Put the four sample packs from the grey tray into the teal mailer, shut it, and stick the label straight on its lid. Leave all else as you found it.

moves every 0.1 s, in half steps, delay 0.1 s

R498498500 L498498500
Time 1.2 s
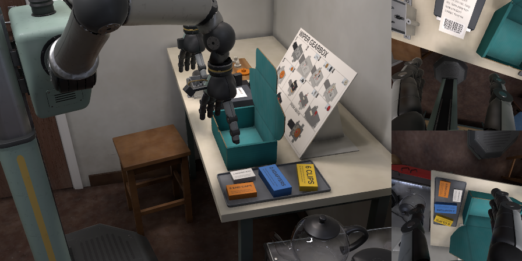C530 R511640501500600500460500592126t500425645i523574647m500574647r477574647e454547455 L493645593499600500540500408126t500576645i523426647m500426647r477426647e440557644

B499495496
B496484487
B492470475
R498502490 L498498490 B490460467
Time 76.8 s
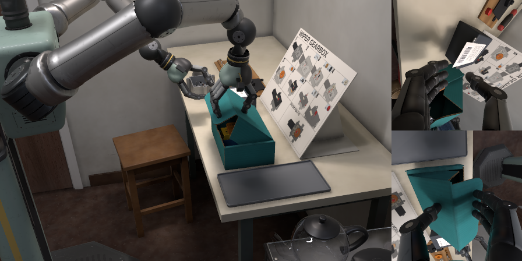C530 R519648536488599506401489487061t500460645i523539646m500539647r477538646e477559477 L500664601575566492562435543034t500526645i523475646m500475646r477475647e412583668

L500514514546510511500
L500508510530506507500
L498502504516502504500
L498500500506500500500
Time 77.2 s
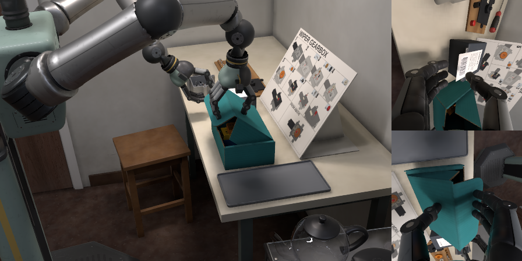C530 R519649536489599506401489487061t500460645i523539646m500539647r477538646e477559476 L500667605570571509569429515034t500526645i523475646m500475646r477475647e423577658

hold
hold
hold
hold
L500498496
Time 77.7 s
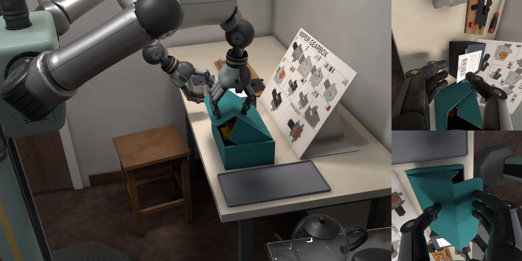C530 R519649536489599506401489487061t500460645i523539646m500539647r477538646e477559476 L500668605570571512570429511034t500526645i523475646m500475646r477475647e425576656

hold
Rt500500499
hold
hold
R498502498500500496500i500497500m500496500r500497500
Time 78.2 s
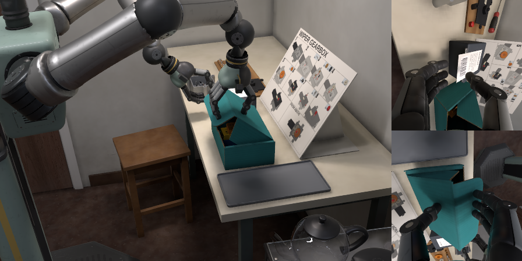C530 R519649536488599506401489487062t500460645i523539646m500539647r477538646e477559476 L501668605570571512570429511034t500526645i523475646m500475646r477475647e425576656

R498506498502500488500i500499500m500493500r500495500
R498510498503500480500m500495500 L498498498
R500512500503500476500t500500501i500501500m500500499r500495500
R504514500503500472500m500501500r500495500
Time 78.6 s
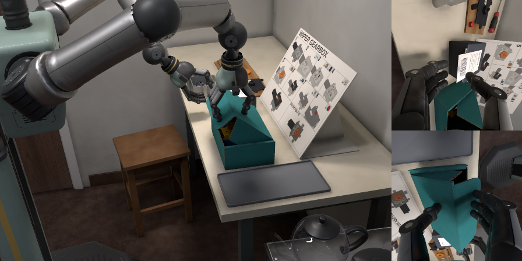C530 R519650536499600507401500487058t500460644i523538646m500535647r477534647e477559472 L500668605570571512570429511034t500526645i523475646m500475646r477475647e425576656

R506514502503500472500i500499500m500499500r500500501
R506512502505500474500t500506500i500497500m500496500r500498500
R508510502505500478500
R508508500503500482500t500506499i500497500r500497499
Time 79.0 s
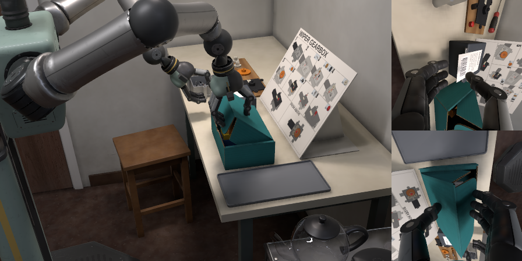C530 R521653536519598510403520488055t500461645i523537646m500534647r477533647e476560466 L500668605570571512570429511034t500526645i523475646m500475646r477475647e425576656

R506506500502500486500t500506499i500497500m500496500r500496499
Ri500496500m500496500r500496500
Rt500504500m500495500r500496500
Ri500497500r500496500
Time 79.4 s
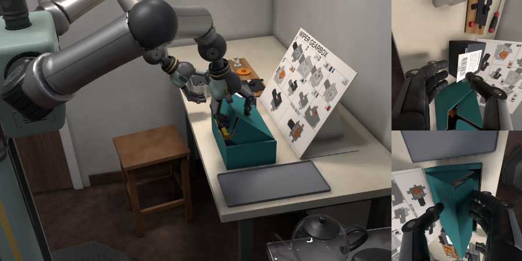C530 R522654536526596511405528488049t500465644i523534647m500532646r477531646e476560464 L500668605570571512570429511034t500526645i523475646m500475646r477475647e425576656

Rt500504500m500496500r500496500
Rt500505500i500498500m500496500r500496500
R498504498500500498500i500498500r500496500 L500500500
R494510498500500492500m500496499 L506502500
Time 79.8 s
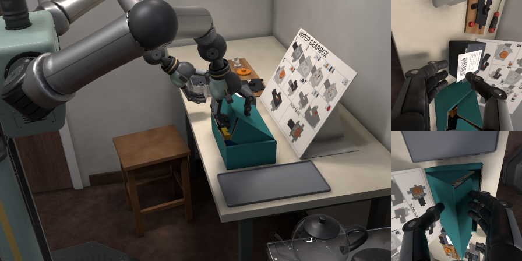C530 R522654536527596511405528488047t500466645i523532647m500530647r477530646e476560464 L501668605570571512570429511034t500526645i523475646m500475646r477475647e425576656

R488518496502500484500 L516506502
R486524496503500478500 L528512503
R484528496503500476500 L534514503
R486528496503500476500e504508502 L528510503e512506492
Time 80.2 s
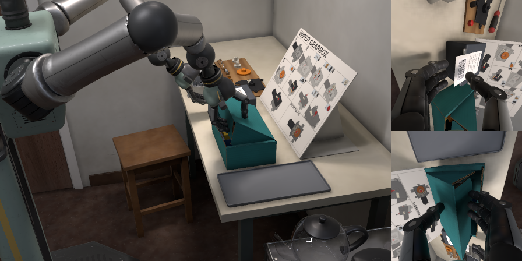C530 R521658536539591513409541488045t500466645i523531647m500529646r477529647e476561462 L505670605570571512570429511034t500526645i523475646m500475646r477475647e426578656

R488526496503500480500 L520502501
R492514498502500488500 L508498500
hold
Rt500505499
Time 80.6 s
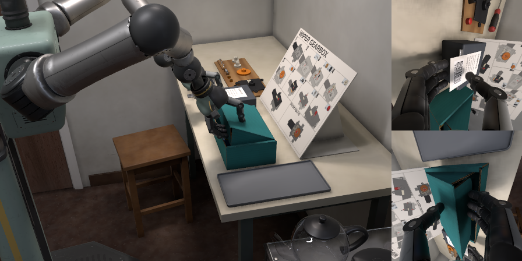C530 R519661536551585515415552489045t500466645i523531647m500529646r477529647e476563462 L509671606570571512570429511034t500526645i523475646m500475646r477475647e428579654

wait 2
Li500502500m500502500
Lt500486500i500507500m500507501r500507500
hold
Lt500486500m500507501
Lt500487498m500509499
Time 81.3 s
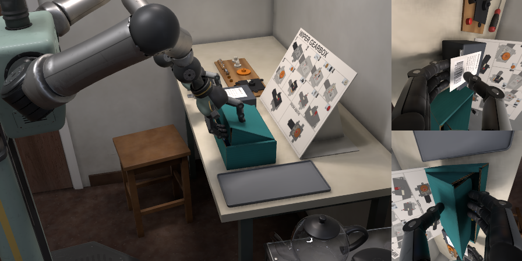C530 R519661536551585514415552489045t500466645i523531647m500529646r477529647e476563462 L509671606570571512570429511022t500519645i523480647m500479647r477479647e428579654

Lm500510499
Lm500510498
Lm500507499
Lt500497500m500507499
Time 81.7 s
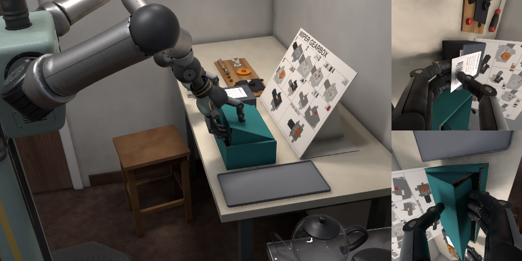C530 R519661536551585514415552489045t500466645i523531647m500529646r477529647e476563462 L509671606570571512570429511001t500508643i523482646m500489646r477482647e428579654

L500498500t500496499m500510497
Lt500494499m500511497
Lt500492498m500512495
Lt500491497m500513494
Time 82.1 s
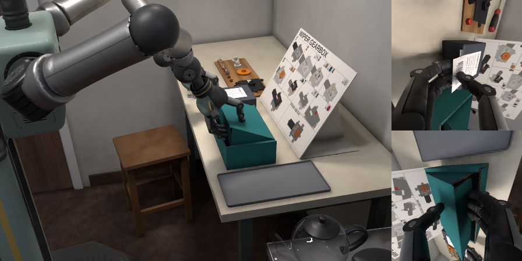C530 R519661536551585514415552489045t500466645i523531647m500529646r477529647e476563462 L509671606570570512570429511000t500508644i523482646m500491647r477482647e427579654

R498502498500500502500t500504500m500498500 L500498500m500514493
R496502498498500506500t500501500m500499500r500499500 L504488502t500492496
R492500498498498510500t500499500i500501500m500501500r500501500 L508478502
R490502498496498514500 L510468502t500494495m500514493
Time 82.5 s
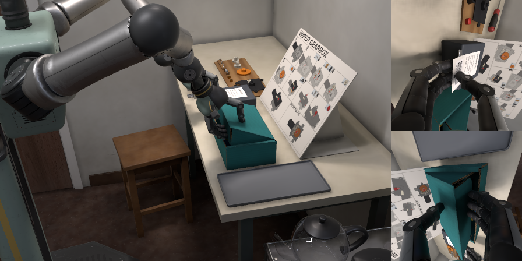C530 R519661536549586514415551489046t500466645i523531647m500529646r477529647e476563462 L509670606570570512570429511000t500506644i523482646m500492646r477482647e427578654

R488504498497498518500t500501500i500502500m500501500r500501500 L512464502
R486506498497500522500t500501500m500501500r500501500 L512456502
R486508496495500528500t500500499i500503500m500502500r500503500 L514452502
R488512496495500530500t500496500i500506500m500507500r500508500 L514448502
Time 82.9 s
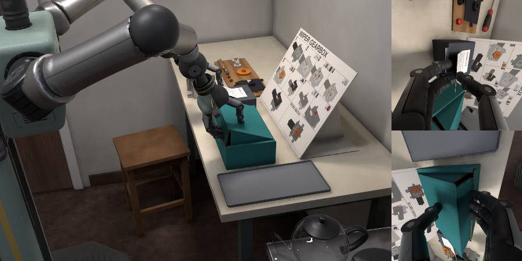C530 R517662536538591513409540487052t500462645i523533647m500531647r477531647e476563461 L512662606570570512570429511000t500507643i523482646m500494645r477482647e426575654

R490514498495500530500m500507500r500508500 L514448502e494472492
R492516498495500528500t500497500 L512452502
R494516498497500522500m500503500 L510460500
R494516498496500516500 L506478500
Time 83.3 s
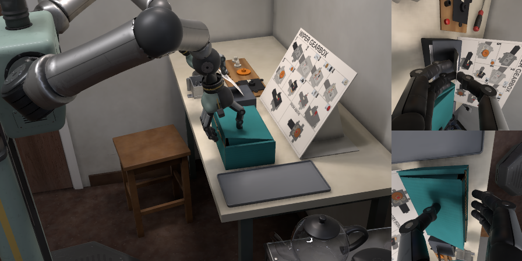C530 R515665535518598510403520486062t500458645i523538647m500537647r477538647e478565464 L516652607570571512570429511000t500507643i523482646m500494645r477482647e424569653

R496512498498500512500 L500492500
R496508498
R498506498t500501500
Rt500502500
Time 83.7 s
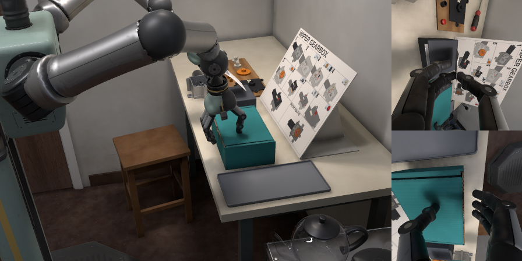C530 R514667535510599509402511486065t500456645i523539647m500538647r477539647e479567465 L517649607570571512570429511000t500507643i523482646m500494645r477482647e424568653

hold
Rt500503500
hold
Rt500504500
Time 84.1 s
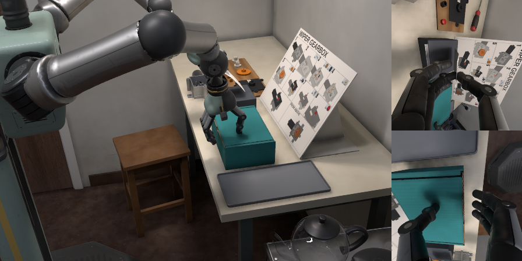C530 R514667535510599509402511486065t500456645i523539647m500539647r477539647e479567465 L516649607570570512570429511000t500507643i523482646m500494645r477482647e424568653

hold
Rt500503500i500499500m500499500r500499500 L498498498
R496492498t500505500i500495500m500495500r500495500 L500498488
R498478498t500508500i500492500m500492500r500492500 L501496472
R510456502t500510500i500495500m500495500r500495500e492476512 L502492446500502500500
R526440505500500502500t500510500i500495500m500495500r500495500 L502490420500504500500
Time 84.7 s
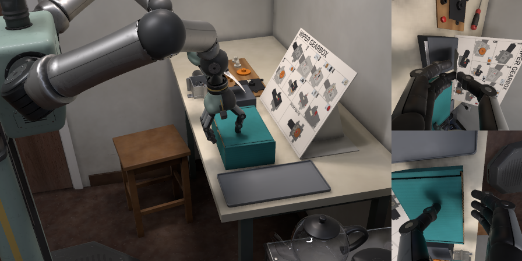C530 R514666535510599509402511486058t500460645i523535647m500535647r477535647e479566465 L517649604570571512570429511000t500507643i523482646m500494645r477482647e425567651

R550446513t500505500i500495500m500495500r500495500 L503490404500504500500
R575468518t500505500 L505492402e548488423
R589482523500500502500t500505499r500497499 L509492400500502500500e546488415
R591484523t500501500i500499500m500499500r500499500 L509496398e544494413
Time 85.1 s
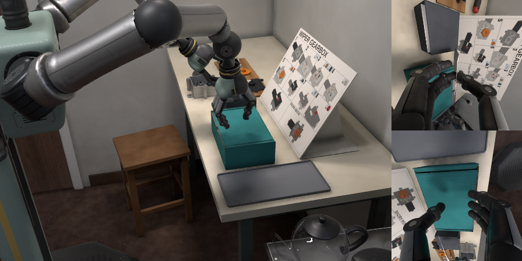C530 R525655537509599509401510486044t500468645i523529647m500529647r477530647e478562471 L518647585570571510570429510000t500507643i523482646m500494645r477482647e435565637

R587482524502502500500t500502500i500498500m500499500r500498500 L509498398
R579484520i500499500r500499500e512534580 L509500402
R560488516r500499500e510536572 L509504402
R538492511 L509508412
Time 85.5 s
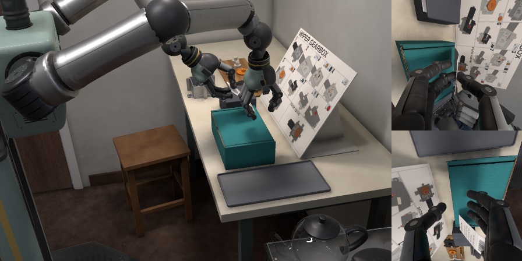C530 R544652542507599510401508487040t500470645i523528647m500528647r477528647e480566488 L521647563570571509570429509000t500507643i523482646m500494645r477482647e443564618

R516498508i500501500r500501500 L504516442
R500506510498502498500 L497528472
R493516518496502498500 L486538492
R487528526494500498500t500499500 L474542499
